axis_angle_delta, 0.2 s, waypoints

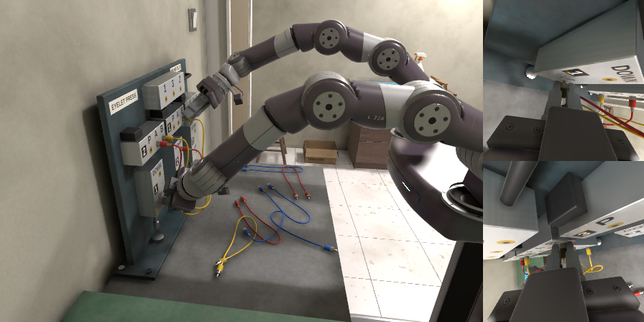R 722 -141 303, 62 50 -60, -1 -77 -64, 12. L 720 82 147, 62 -49 -61, 1 -77 63, 12. Base. Camera 430 777 592, 13 -90 -42, -99 -14 0

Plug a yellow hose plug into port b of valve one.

right position: 0.7 -0.1 0.0; rotation: 0.06 -0.46 -0.89 1.0; gripper: 0.0
left position: 1.0 0.0 0.2; rotation: -0.07 -0.89 0.46 1.1; gripper: 0.0
base: 0.0 0.0 0.0
